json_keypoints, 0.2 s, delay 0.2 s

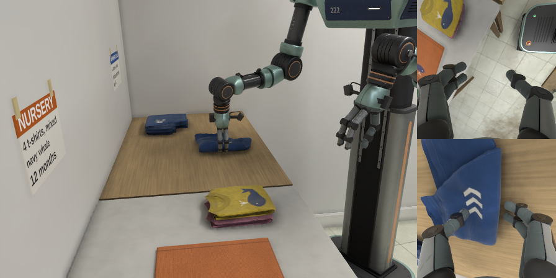R 406 -346 34, -13 -21 -97, 48 84 -24, 62, tips 0 -40 145, 12 39 146, -12 39 147. L 397 220 194, 26 -14 -96, -97 1 -26, 71, tips 0 45 146, 12 -43 146, -12 -44 147. Base. Camera 1173 711 518, -52 -78 -33, -82 57 -4
{"right": {"points": [421.3, -320.5, 150.6, 386.6, -379.8, 44.2, 425.9, -311.2, 24.3], "thumb": [0.0, -39.8, 145.5], "index": [11.5, 39.0, 146.4], "middle": [-11.5, 38.8, 146.5]}, "left": {"points": [366.4, 236.3, 308.9, 353.3, 219.9, 182.2, 441.1, 219.2, 205.9], "thumb": [0.0, 44.7, 145.7], "index": [11.5, -43.2, 146.4], "middle": [-11.5, -43.6, 146.6]}, "base": [0.0, 0.0, 0.000]}

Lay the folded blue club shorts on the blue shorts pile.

{"right": {"points": [420.2, -321.6, 143.1, 385.4, -381.0, 36.5, 425.0, -312.1, 16.7], "thumb": [0.0, -40.6, 145.1], "index": [11.5, 38.3, 146.4], "middle": [-11.5, 38.4, 146.5]}, "left": {"points": [366.6, 236.4, 308.8, 353.1, 220.0, 182.1, 441.5, 219.3, 205.9], "thumb": [0.0, 45.2, 145.7], "index": [11.5, -43.6, 146.4]}, "base": [0.0, -0.2, 0.000]}
